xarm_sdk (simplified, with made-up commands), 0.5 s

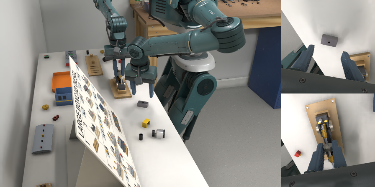R 329 144 926, 0 -1 -100, 100 1 0, 18. L 265 308 913, -13 -22 -97, 86 -51 0, 58. Base. Camera 506 1295 1485, -20 -85 -49, -97 23 0
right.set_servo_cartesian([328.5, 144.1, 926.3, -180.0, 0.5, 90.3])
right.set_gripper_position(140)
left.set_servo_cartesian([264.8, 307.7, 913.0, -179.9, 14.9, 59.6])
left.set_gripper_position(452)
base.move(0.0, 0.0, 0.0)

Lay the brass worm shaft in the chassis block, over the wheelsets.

right.set_servo_cartesian([328.2, 145.1, 902.0, -180.0, 0.5, 90.3])
right.set_gripper_position(0)
